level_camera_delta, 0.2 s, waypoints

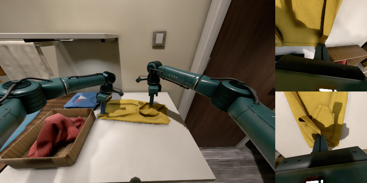R 84 345 444, -1 100 -6, 8 6 100, 2. L -207 388 402, -24 93 -29, -5 -31 -95, 2. Base. Head -1 31. Camera 430, 0 52 85, 100 0 0

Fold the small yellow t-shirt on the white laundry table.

R501515514506500501499 L500504504497499500498 B500500500
